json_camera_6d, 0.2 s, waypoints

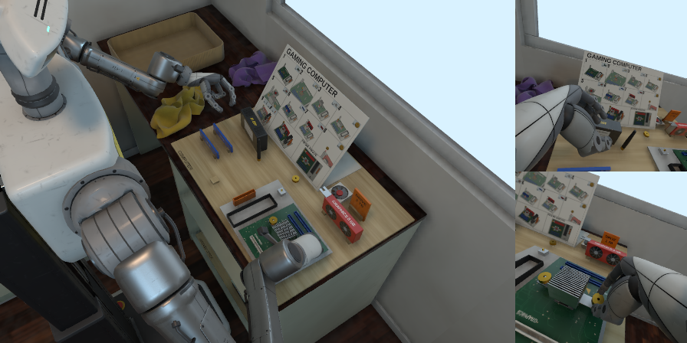R 110 224 1162, -15 39 91, 86 -40 31, 9, tips 16 33 134, 17 67 135, 7 49 68, -11 46 60. L -106 -220 1361, 52 84 16, -74 53 -41, 32, tips 15 -26 134, 26 -75 135, 7 -75 136, -11 -44 71. Base. Camera 1133, 0 -61 -79
{"right": {"position": [0.110, 0.224, 1.162], "rotation": [-0.481, -0.832, 0.277, 0.864, -0.395, 0.312], "gripper": 0.009, "thumb": [0.016, 0.033, 0.134], "index": [0.017, 0.067, 0.135], "middle": [0.007, 0.049, 0.068], "ring": [-0.011, 0.046, 0.060]}, "left": {"position": [-0.106, -0.220, 1.361], "rotation": [0.432, -0.093, -0.897, -0.738, 0.535, -0.411], "gripper": 0.032, "thumb": [0.015, -0.026, 0.134], "index": [0.026, -0.075, 0.135], "middle": [0.007, -0.075, 0.136], "ring": [-0.011, -0.044, 0.071]}, "base": [0.000, 0.000, 0.000]}

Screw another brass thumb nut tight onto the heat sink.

{"right": {"position": [0.111, 0.227, 1.165], "rotation": [-0.481, -0.832, 0.277, 0.864, -0.395, 0.312], "gripper": 0.000, "thumb": [0.016, 0.050, 0.129], "index": [0.019, 0.050, 0.130], "middle": [0.007, 0.049, 0.068], "ring": [-0.011, 0.046, 0.060]}, "left": {"position": [-0.105, -0.220, 1.361], "rotation": [0.431, -0.094, -0.897, -0.738, 0.535, -0.411], "gripper": 0.032, "thumb": [0.014, -0.025, 0.134], "index": [0.026, -0.075, 0.135], "middle": [0.007, -0.074, 0.136], "ring": [-0.011, -0.044, 0.071]}, "base": [0.000, 0.000, 0.000]}
